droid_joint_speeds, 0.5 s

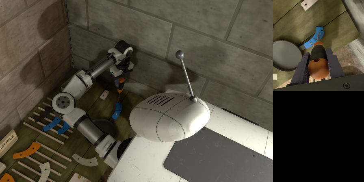R joints 1 104 76 102 -106 -101 95, 528 -384 212, 1 1 -100, -35 -94 -1, 30. Torso joints 583. Base. Camera 83 434 1237, 26 -60 -76, -87 -49 9

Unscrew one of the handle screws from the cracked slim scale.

[0.00, -0.02, 0.00, 0.01, 0.02, 0.00, 1.30, 0.81, -0.001, 0.000, 0.000, 0.000]
